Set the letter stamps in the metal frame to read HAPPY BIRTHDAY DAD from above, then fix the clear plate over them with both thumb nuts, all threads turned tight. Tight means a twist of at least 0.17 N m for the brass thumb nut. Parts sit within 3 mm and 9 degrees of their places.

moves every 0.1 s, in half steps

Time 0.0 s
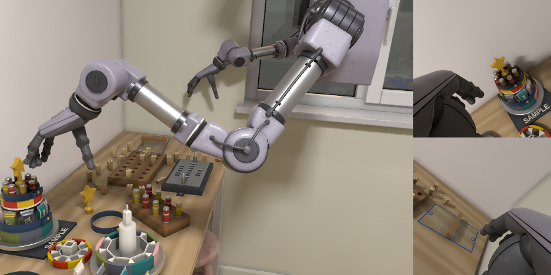C520 R502598663500600500401500517096t515488623i526605624m505606625r484606622l460602603e608539666 L429590449500600500599500483096t515512623i526395624m505394625r484394622l460398603e525577445

hold
Rm500498500
Rm500481499r501490501l500498501
Rm500456485r504458494l505476507
Rm500444462r505436467l511447495
Ri500499500m500457456r504447447l512439467
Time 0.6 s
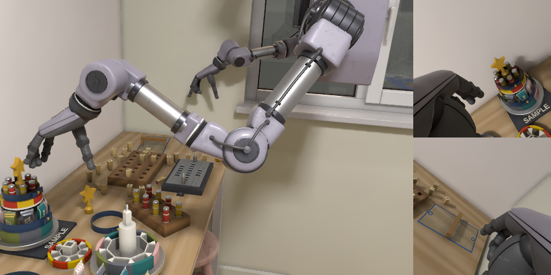C520 R502598663500600500401500517077t515488623i526605624m505554601r488551605l469563607e608539666 L429590449500600500599500483096t515512623i526395624m505394625r484394622l460398603e525577445

Rm500481467r501476456l508460453
Rm500495486r500496477l502488464
Ri500501500m500499493r500499493l499501484
Ri500499500m500500496r500500495l500501494
R499500498t500503501i499492501 L504500503
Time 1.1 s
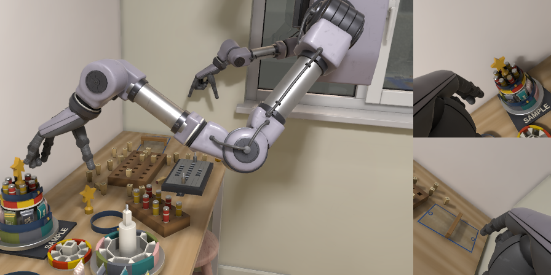C520 R502598663500600500401500517071t515488623i526604625m505544575r489539568l473538561e608539666 L429590449500600500599500483096t515512623i526395624m505394625r484394622l460398603e525577445

R499500494500498500500t500507501i499488501 L511500508
R495504482500494500500t500510501i499488500m500500499l500500499 L531498524
R493508470500492500500t500511500i499489500 L557496544501500502500
R489510454500488500500t500510500i499489500 L576494557502500504500
R488510447500486500500t500511500i499489500 L587494567500500504500
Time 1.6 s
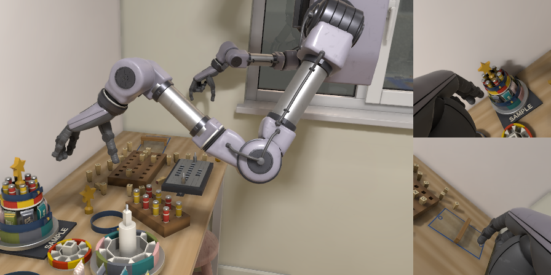C520 R500600655500600500400500509048t515502624i524585625m505544574r489540567l473538560e607554659 L442588459498600500599502483096t515512623i526395624m505394625r484394622l460398603e533583446

R484510445500484500500t500511500i499489500 L587494567500500504500
R485510442500484500500t500512500i499489500 L587494567503500505500
R485510442500484500500t500511500i499489500 L579494560503500505500
R484510445502484499500t500510500i499490500 L572496555502502508500
R484510445500484500500t500508500i500495500 L563496550502502508500
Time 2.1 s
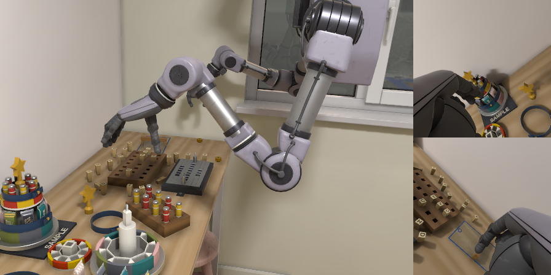C520 R496603639500600500400500494023t515519624i522568626m505544574r489540567l473538560e599577642 L464587475490599501598510483096t515512623i526395624m505394625r484394622l460398603e550594463

R485512442500484500500t500508500i500496500 L559496543502500508500
R486510448500486500500t500502500i500495499r500500499 L546498536502500508500
R488508452500488500500t501516496i498481494m500500498r500500497l500500498 L534498525502500508500
R491506466500490500500t500501500i500501500m500500501r500500499l500499500 L519498515
R494504480t500500501i501504501m500500501r500500501l500500501 L507500505501500502500
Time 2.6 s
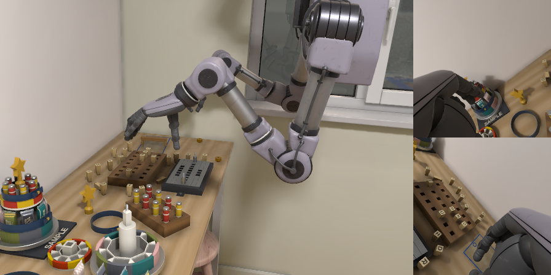C520 R493605627500600500402500482007t516529623i522559624m505544574r489540565l473537559e590589625 L473586482483599503597517484096t515512623i526395624m505394625r484394622l460398603e562597483

Rt499496502i501511503m500500501l500500501
R501502497r500500501
L501500502
R500500500
L500500500
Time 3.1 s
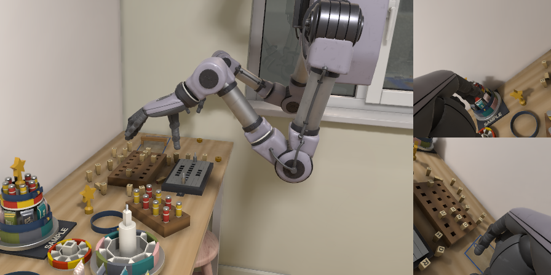C520 R493605627500600500402500483014t515527625i522566625m505544574r489540566l473537560e590589623 L473586483483599503597517484096t515512623i526395624m505394625r484394622l460398603e563597484

R500496500 L500496500
R500484500500498500500e498484501 L500484500e501484497
R498468501e498466501 L500470500e504468498
R498456501500500500500e498458501 L498458501e501458497
R500450500e497456504 L500450500e492458502
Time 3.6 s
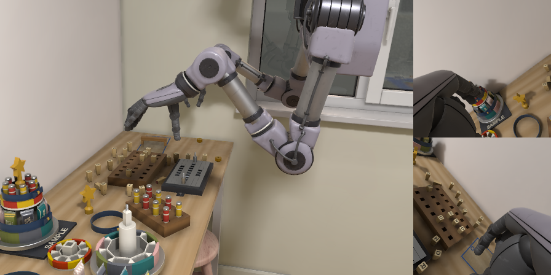C520 R492597626500600500402500482014t515527625i522566625m505544574r489540566l473537560e589583624 L473578483483599503597517484096t515512623i526395624m505394625r484394622l460398603e562591484

R500448500e498456505 L500448500e492456502
R500458500e501458502 L500458500e500460500
R502460499e500458500 L500458500e502458499
R500460500e500458500 L500458500e502458499
R500458500e500458500 L500458500e502458499
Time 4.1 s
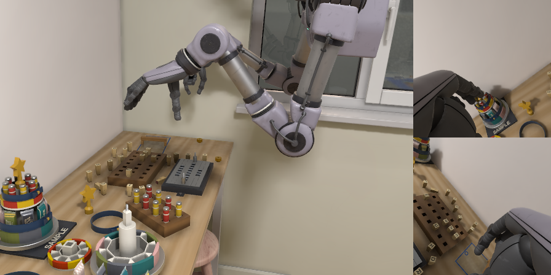C520 R492585626500600500402500482014t515527625i522566625m505544574r489540566l473537560e589571624 L473566483483599503597517484096t515512623i526395624m505394625r484394622l460398603e561579484

R500460500e500460500 L500462500e504460498
R500460500e500458500 L500460500e504460498
R500468500e503460496 L500466500e510460497
R500480500e503472494 L500480500e512470498
hold
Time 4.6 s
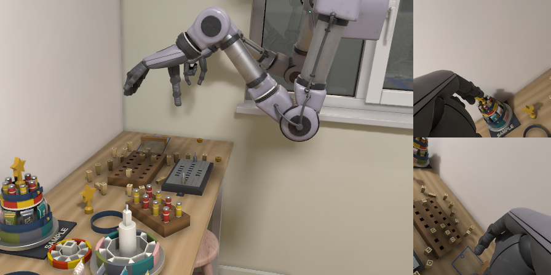C520 R492577627500600500402500482014t515527625i522566625m505544574r489540566l473537560e590561623 L473558483483599503597517484096t515512623i526395624m505394625r484394622l460398603e563569484

R500500500
hold
hold
hold
B500501503
B502503512
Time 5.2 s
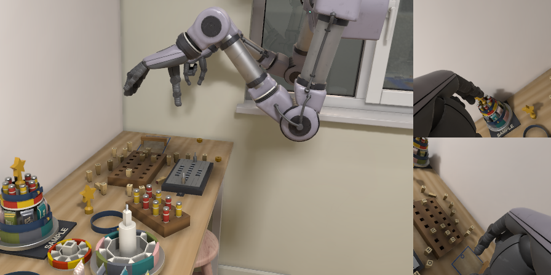C520 R492577626500600500402500482014t515527625i522566625m505544574r489540566l473537560e589561623 L473558482483599503597517484096t515512623i526395624m505394625r484394622l460398603e563569484

B504507526
B506511540
B508514552
B509516561
B509518568
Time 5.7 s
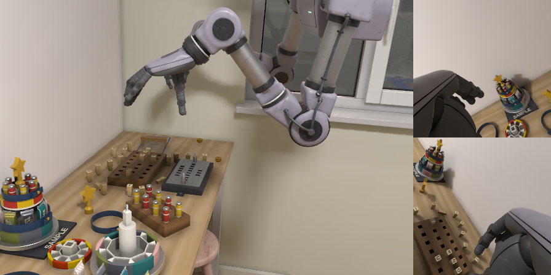C520 R473577603500600500406500466014t515527625i522566625m505544574r489540566l473537560e570561616 L478558458483599500599517500096t515512623i526395624m505394625r484394622l460398603e566569474

B510519572
B510519571
B510518568
B509517564
B507515555
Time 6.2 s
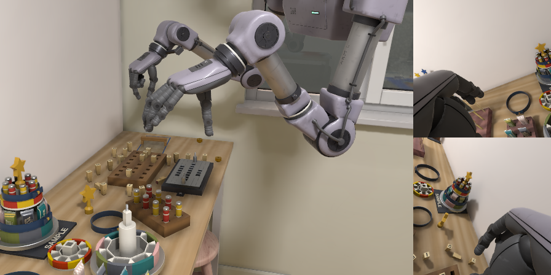C520 R452577560500600500418500443014t515527625i522566625m505544574r489540566l473537560e541561597 L494558421483599496595517525096t515512623i526395624m505394625r484394622l460398603e575569459

B506512545
B505508530
B503504516
hold
hold
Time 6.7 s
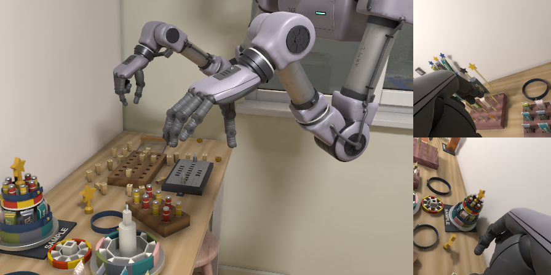C520 R447577542500600500424500435014t515527625i522566625m505544574r489540566l473537560e532561588 L503558408484599494592517535096t515512623i526395624m505394625r484394622l460398603e579569454

hold
hold
hold
R502500506500504500500
R507500514500512500500
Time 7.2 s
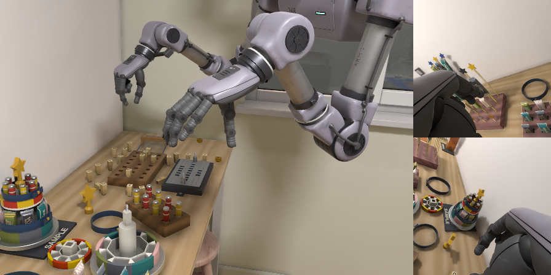C520 R447577543500600500423500436014t515527625i522566625m505544574r489540566l473537560e533561589 L503558408484599494592517535096t515512623i526395624m505394625r484394622l460398603e579569454

R519500535500528500500
R528502555500546500500
R535502574500560502500
R541504582498568502500
R543522584498570502500
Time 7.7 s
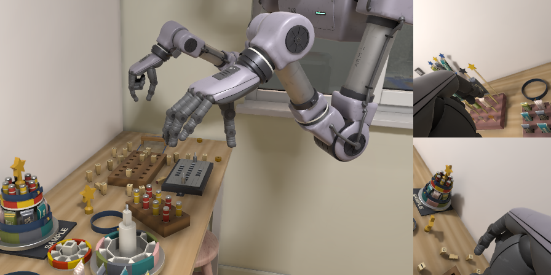C520 R455577558499600499403499476014t515527625i522566625m505544574r489540566l473537560e546554606 L503558408484599494592517535096t515512623i526395624m505394625r484394622l460398603e579569454

R541544582500570502500
R541570582500570502500
R543592584500570502500
R543602584500570500500
R543606584502572500500
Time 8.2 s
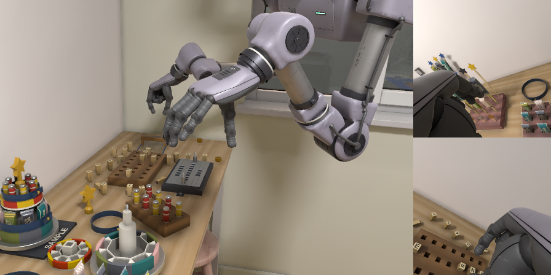C520 R466597581497600499408498540014t515527625i522566625m505544574r489540566l473537560e564552608 L503558408484599494592517535096t515512623i526395624m505394625r484394622l460398603e579569454

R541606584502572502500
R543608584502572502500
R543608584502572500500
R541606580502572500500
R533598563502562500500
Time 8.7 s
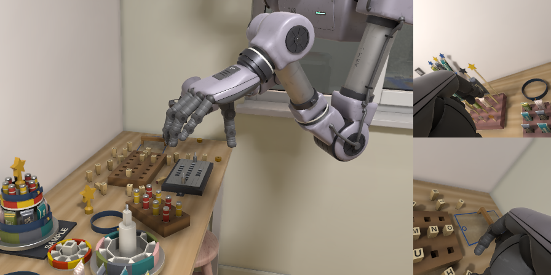C520 R477625604497600503453496588014t515527625i522566625m505544574r489540566l473537560e568557600 L503558408484599494592517535096t515512623i526395624m505394625r484394622l460398603e579569454

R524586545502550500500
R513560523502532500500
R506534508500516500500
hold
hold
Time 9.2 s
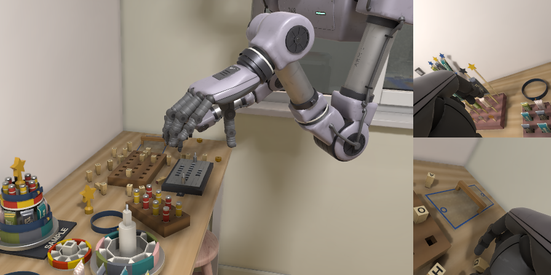C520 R480639611497600504477495597014t515527625i522566625m505544574r489540566l473537560e563561594 L503558408484599494592517535096t515512623i526395624m505394625r484394622l460398603e579569454

hold
hold
R504498498
R512494495
R530482489
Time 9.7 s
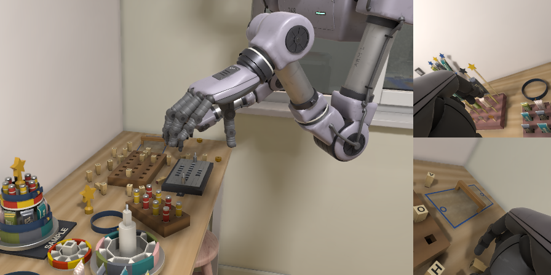C520 R482638610497600504477495597014t515527625i522566625m505544574r489540566l473537560e565561594 L503558408484599494592517535096t515512623i526395624m505394625r484394622l460398603e579569454

R545472482
R553468480
R549470480
R537478486
R520490491
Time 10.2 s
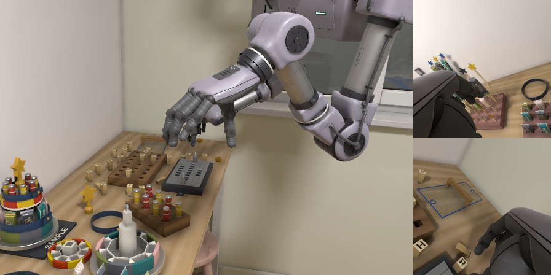C520 R494631605497600504477495597014t515527625i522566625m505544574r489540566l473537560e577557596 L503558408484599494592517535096t515512623i526395624m505394625r484394622l460398603e579569454

hold
R500498500
hold
hold
R500500502500496500500
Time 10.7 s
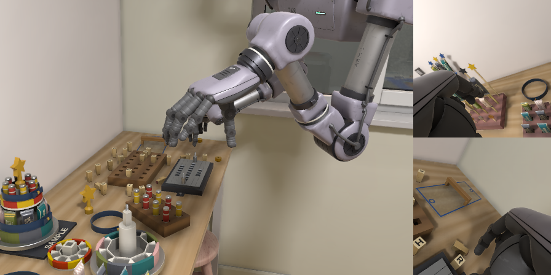C520 R495630605497600504477496597014t515527625i522566625m505544574r489540566l473537560e578557596 L503558408484599494592517535096t515512623i526395624m505394625r484394622l460398603e579569454

R498500502500488500500
R496500508500474500500
R495500512500458500500
R493500516500444500500
R491502518500436500500
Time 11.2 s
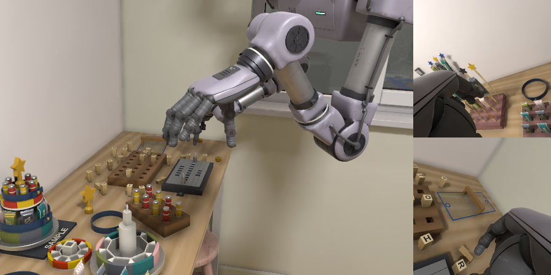C520 R493630607496600503449495586014t515527625i522566625m505544574r489540566l473537560e581551603 L503558408484599494592517535096t515512623i526395624m505394625r484394622l460398603e579569454

R491508518500434500500
R493516518500434500500
R493532514500442500500
R495544512498454500500
R498538504498472502500
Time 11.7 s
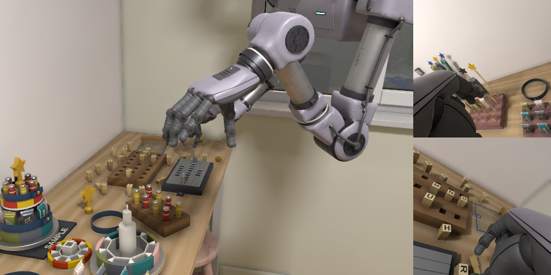C520 R491637611496600501412496546014t515527625i522566625m505544574r489540566l473537560e580543614 L503558408484599494592517535096t515512623i526395624m505394625r484394622l460398603e579569454

R500524502500486502500
R502512500
hold
hold
hold
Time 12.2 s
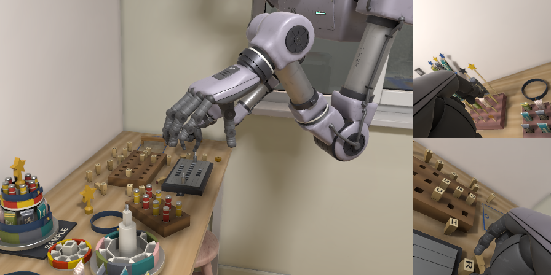C520 R491640612495600501409495541014t515527625i522566625m505544574r489540566l473537560e580544613 L503558408484599494592517535096t515512623i526395624m505394625r484394622l460398603e579569454

R494508500
R490516500
R492522500
R496522500
R498516500
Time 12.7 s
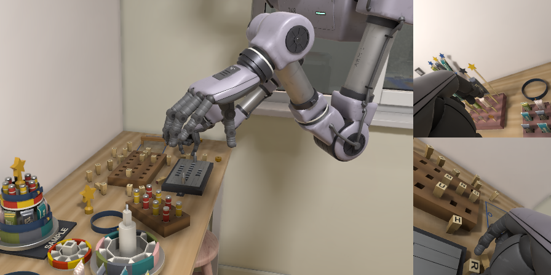C520 R490645611495600501409495541014t515527625i522566625m505544574r489540566l473537560e578547610 L503558408484599494592517535096t515512623i526395624m505394625r484394622l460398603e579569454

R500510500
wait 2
R500500500
hold
Rt500503500i500499500
R500502500t500507500i499496500
R500504500
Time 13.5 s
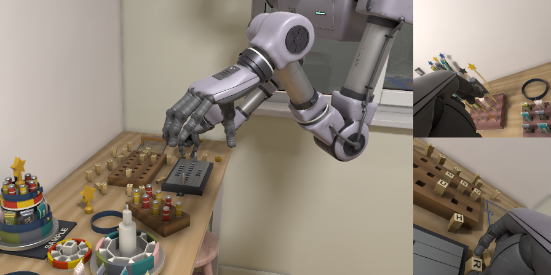C520 R490646611495600501409495541009t515531625i522564625m505544574r489540566l473537560e578548609 L503558408484599494592517535096t515512623i526395624m505394625r484394622l460398603e579569454

Rt500506500i499496500
Rt500505500i499496500
Rt500503500i499495500
Rt501505498i500496498r500500499
R500494500t501510496i499491496m500500497r500500497l500500498
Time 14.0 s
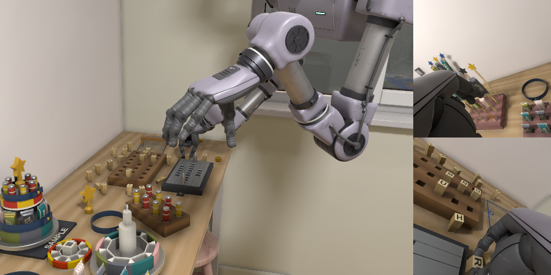C520 R490646611495600501409495541004t515534625i522561625m505544574r489540566l473537560e577548608 L503558408484599494592517535096t515512623i526395624m505394625r484394622l460398603e579569454

R500484500t502515495i499487495
R500462502m500500497r500500497l500500497
R500442500t503513496m500500497r500500497
R500434494498492498500m500500497l500500498
R501436482498478498500i499487495m500500497r500500497l500500498
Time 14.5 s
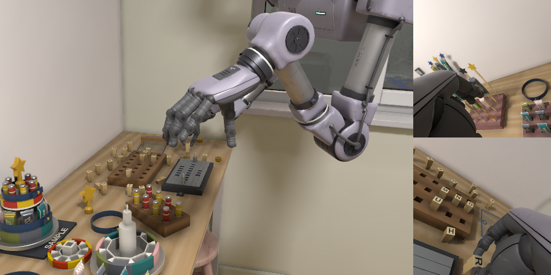C520 R490633611495600500407496537002t514536624i522561625m505544569r489540561l473537556e579540617 L503558408484599494592517535096t515512623i526395624m505394625r484394622l460398603e579569454

R500452460500460500500
R501474436500444500500m500500497r500501497l500500498
R501490422498438500500
R501496422500440500500m500500497r500501498l500501498
R501500420500440500500
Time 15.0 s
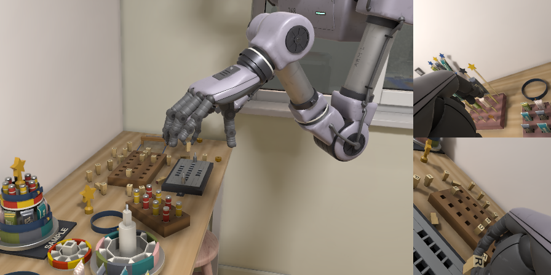C520 R490627592496600498401496486002t514535624i522561625m505544565r488541558l473538553e580536620 L503558408484599494592517535096t515512623i526395624m505394625r484394622l460398603e579569454

R501500418500440498500m500501497r500501498l500501498
R499500422500440498500
R501500424500434498500
R501502428500430500500r500501499l500501499
R500508448498430500500
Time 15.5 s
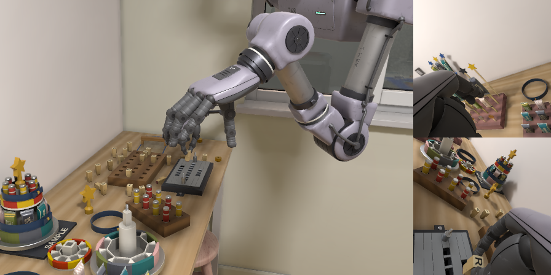C520 R491628572498600497427496432003t514535624i522561625m505545563r488542556l472539551e577542616 L503558408484599494592517535096t515512623i526395624m505394625r484394622l460398603e579569454

R501520472498438498500
R500538492500456498500
R500548498500472498500
R502538500500488498500
R500524502
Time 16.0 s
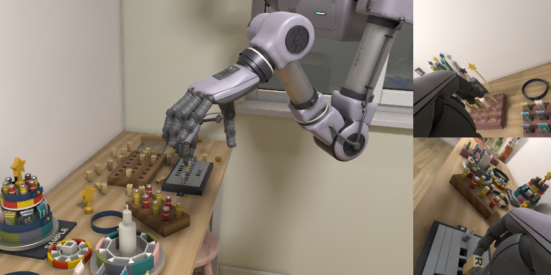C520 R491637569499600496450496414003t514535624i522561625m505545563r488543555l472540551e567547613 L503558408484599494592517535096t515512623i526395624m505394625r484394622l460398603e579569454

R500512502
hold
hold
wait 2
R500504502
R500510504502502498500
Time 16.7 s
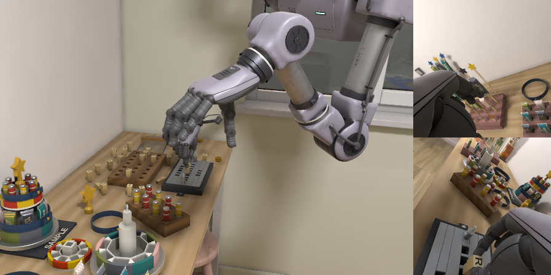C520 R491638570500600496450496414003t514535624i522561625m505545563r488543555l472540551e567548612 L503558408484599494592517535096t515512623i526395624m505394625r484394622l460398603e579569454

R500512504
R500512502t505513495l500501500
R500512502
R500510500
R500510500
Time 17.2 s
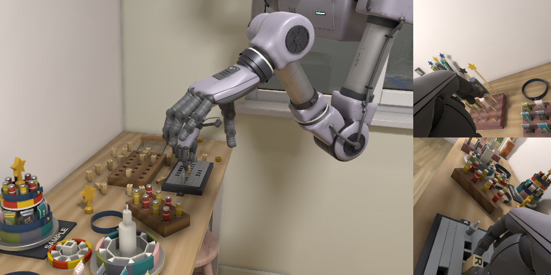C520 R491642570500600497449497414003t515535624i522561625m505545563r488543555l472540551e567550610 L503558408484599494592517535096t515512623i526395624m505394625r484394622l460398603e579569454

R500512500t502513496
R500512500
R500510500
R500506500
hold
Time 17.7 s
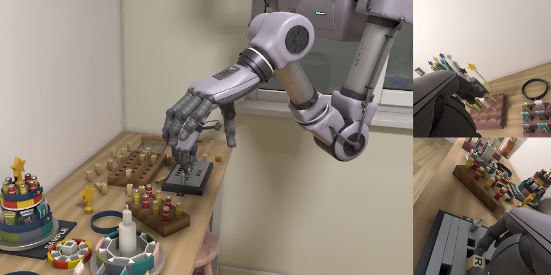C520 R491644570500600497449498414003t515535624i522561625m505545563r488543555l472540551e566552608 L503558408484599494592517535096t515512623i526395624m505394625r484394622l460398603e579569454

R500500500
hold
Rt503512496i499489496
R500502500t501505499i499495499
Rt500499500i500501500
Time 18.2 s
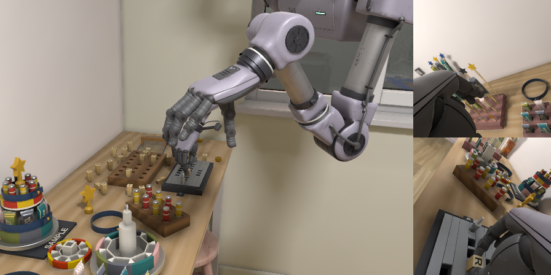C520 R491645570500600497449498414004t515534624i522561625m505545563r488543555l472540551e566552608 L503558408484599494592517535096t515512623i526395624m505394625r484394622l460398603e579569454

R500502500
R500500500i500501500
R500494500t500499500i500501500
R500486500i500501500
R500470500t500499500i500501500
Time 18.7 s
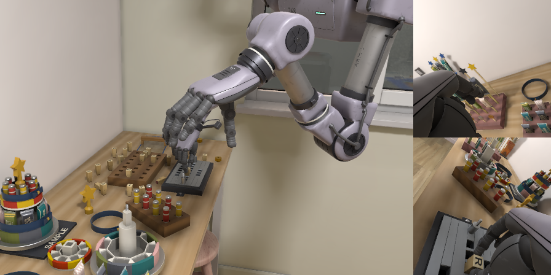C520 R491642570500600497449498414007t514532624i522563625m505545563r488543555l472540551e567551609 L503558408484599494592517535096t515512623i526395624m505394625r484394622l460398603e579569454

R500454500500502500500
R486450495500504500500t500497500m500499504r500499503l500499503
R471460487500506500500m500498507r500497506l501498505
R445476474498510500500m500498508r500498508l501498506
R421492463498514500500m500500506r500498506l500498505
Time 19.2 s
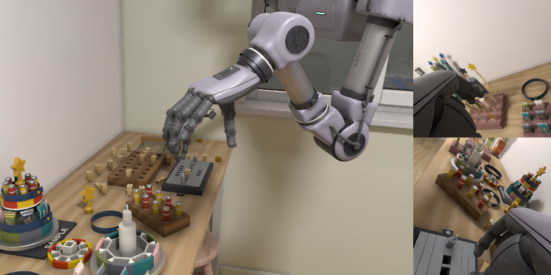C520 R482632566500600496443497418009t514530624i522564625m505543570r489540562l473538556e565549612 L503558408484599494592517535096t515512623i526395624m505394625r484394622l460398603e579569454

R402498456500518502500t501499500m500501505r500500505
R398500454500518502500l500500502
R396500452500518502500
R394500452500516502500l500500501
R398500452500516500500
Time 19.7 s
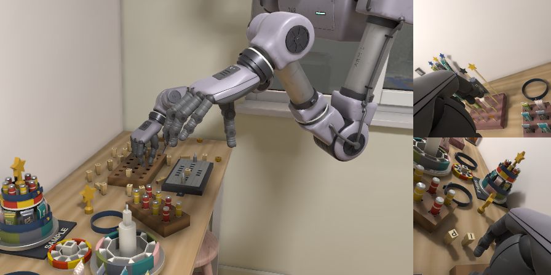C520 R454633553499600495431496428010t515529624i522564625m505544574r489540566l473538559e548563591 L503558408484599494592517535096t515512623i526395624m505394625r484394622l460398603e579569455

R396498452500518500500
R396502452500518502500
R398510454502516502500
R414522460502516502500
R435534471500514502500
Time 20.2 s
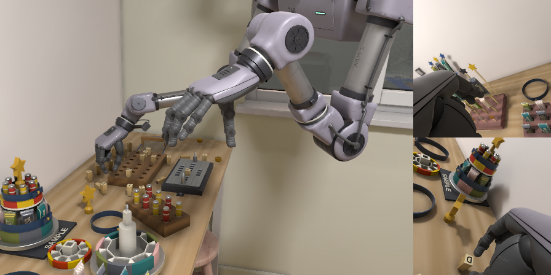C520 R428636541498600495420496439010t515529624i522564625m505544574r489540566l473538559e525564568 L503558408484599494592517535096t515512623i526395624m505394625r484394622l460398603e579569455

R463536484500508502500
R484524493502504502500
R498514500
hold
hold
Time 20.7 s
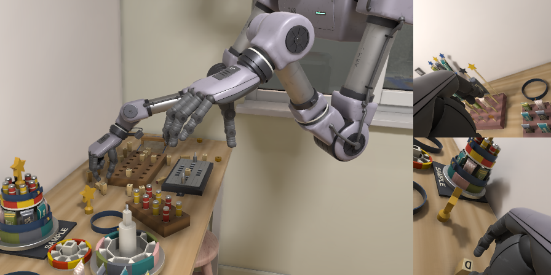C520 R424640539497600496419496442010t515529624i522564625m505544574r489540566l473538559e518562562 L503558408484599494592517535096t515512623i526395624m505394625r484394622l460398603e579569454

hold
hold
hold
R500508494500504500500t500498500i500502500
R500518490500506500500
R500522490500506500500i500502500
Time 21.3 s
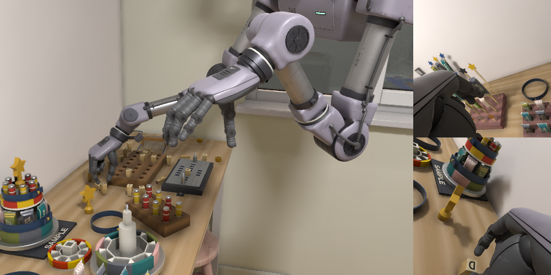C520 R424643538497600496417496444013t515527624i522565625m505544574r489540566l473538559e518562561 L503558408484599494592517535096t515512623i526395624m505394625r484394622l460398603e579569454

R498518494
R498514498
R500510500
hold
hold
hold
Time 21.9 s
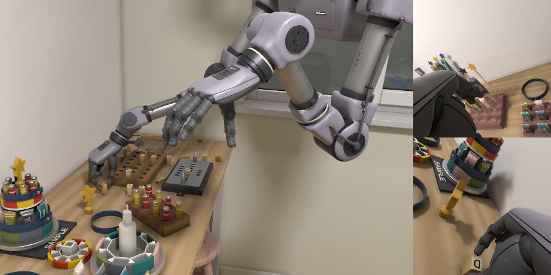C520 R424646538497600496417496445013t515527624i522566625m505544574r489540566l473538559e516561559 L503558408484599494592517535096t515512623i526395624m505394625r484394622l460398603e579569454

R500502500t500503500i500498500
R500504500t500505500i500496500
hold
R500502500t500504500i500496500
Rt500504500i500496500
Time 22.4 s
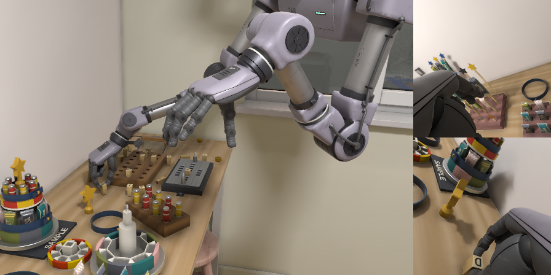C520 R424646538497600496417496445006t515532624i522562625m505544574r489540566l473538559e515561559 L503558408484599494592517535096t515512623i526395624m505394625r484394622l460398603e579569454

R500498500i500496500
R500492500t500502499i500498499
R500484500t501507498i500493498m500500499r500500499l500500499
R500462500t501512496i499488495m500500497r500500497l500500497
R502444502500498500500t502513496i499487495
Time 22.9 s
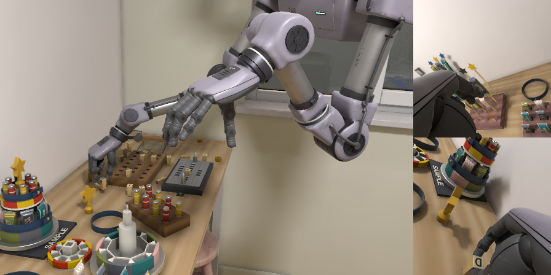C520 R424640538497600496417496445004t514533624i522559625m505544572r489540564l473538558e518562560 L503558408484599494592517535096t515512623i526395624m505394625r484394622l460398603e579569454

R508434502500492500500t502514496i499487495m500500497r500500497
R516436507500482500500m500500497r500500497l500500498
R539452518500464500500m500500497l500500498
R565474529500450500500m500500497r500500497l500500498
R588490538498440498500m500500497r500501497l500501498
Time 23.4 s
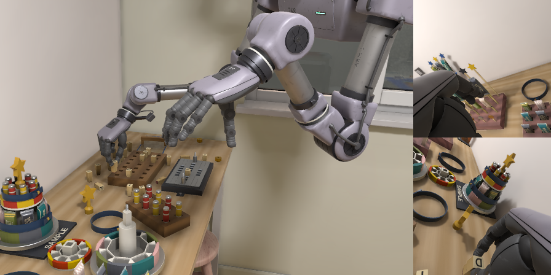C520 R435627542498600496437496422003t514534624i522559625m505544568r489540560l473538554e527564573 L503558408484599494592517535096t515512623i526395624m505394625r484394622l460398603e579569454

R596498540498436498500
R598500540498436498500m500500497r500501498l500501498
R602502542500434498500
R600502542500434498500t504514496m500500497r500501498l500501498
R598502542498436498500
